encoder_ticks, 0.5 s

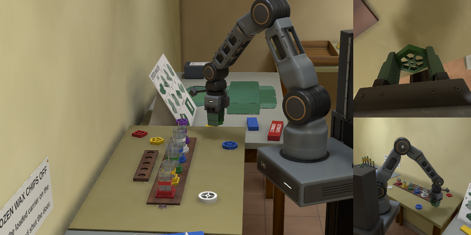R joints 66 23 117 0 40 -23, 224 -367 65, 0 -1 -100, -68 -73 0, 48. Torso joints 496. Base. Camera 955 1569 758, -27 -91 -31, -95 30 -3
2798,2306,3376,2048,2506,1786,48,496,0,0,2048

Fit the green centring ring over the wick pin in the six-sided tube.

2606,2199,3429,2052,2561,2009,38,496,0,0,2048
